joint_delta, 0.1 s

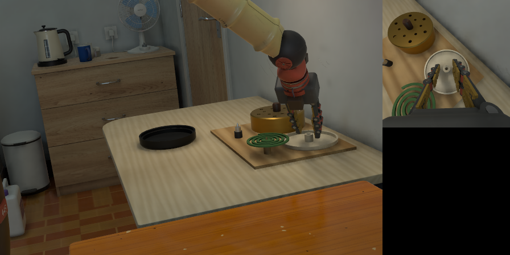R joints -10 71 7 52 54 36 89, 890 288 52, 30 53 -79, 87 -49 0, 35. Torso joints 241. Camera 505 -918 417, 7 96 -26, 99 -11 -11

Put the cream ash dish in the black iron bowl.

R500507502494506497494500
